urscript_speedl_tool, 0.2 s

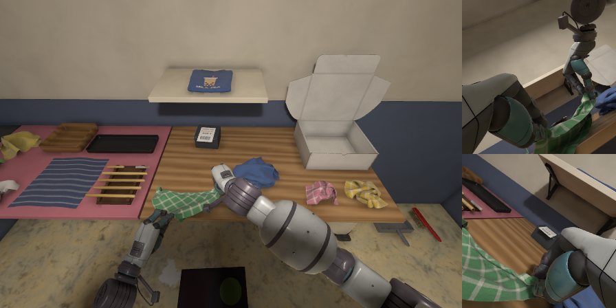R -44 641 499, -10 95 30, -27 -32 91, 0, tips 20 48 154, 31 62 155, 5 61 154. L -223 661 379, 24 44 87, -13 90 -41, 0, tips 21 -49 154, 31 -64 155, 6 -60 154. Base. Head 0 43. Camera 1504, 0 68 73, 100 0 0

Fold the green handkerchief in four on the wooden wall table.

speedl(in_tool([0.014, 0.015, -0.077, 0.08, 0.02, 0.01]), a=5) # right
rq_move(255) # right
set_thumb([0.000, 0.000, 0.000]) # right
set_index([0.000, 0.000, 0.000]) # right
set_middle([0.000, 0.000, 0.000]) # right
speedl(in_tool([-0.041, -0.097, -0.028, -0.37, 0.08, -0.05]), a=5) # left
rq_move(254) # left
set_thumb([0.000, 0.000, 0.000]) # left
set_index([0.000, 0.000, 0.000]) # left
set_middle([0.000, 0.000, 0.000]) # left
set_base([0.000, 0.000, 0.00])
set_head([0.00, 0.00])
